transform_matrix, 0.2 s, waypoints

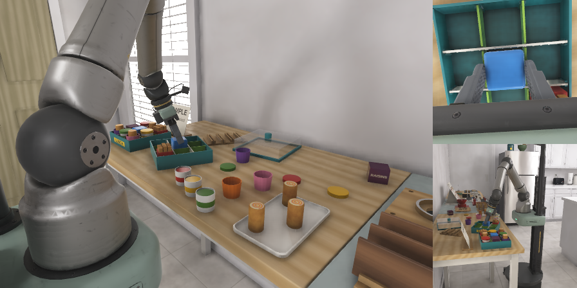R 447 332 73, 32 -13 -94, -38 -92 0, 50. Base. Camera -39 -409 339, 63 71 -31, 74 -67 -1
matrix: 0.869 -0.381 0.316 0.447 -0.358 -0.925 -0.128 0.332 0.341 -0.002 -0.940 0.073; gripper: 0.050
base: 0.000 0.000 0.000

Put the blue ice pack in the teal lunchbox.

matrix: 0.869 -0.380 0.316 0.447 -0.358 -0.925 -0.127 0.332 0.341 -0.003 -0.940 0.066; gripper: 0.047
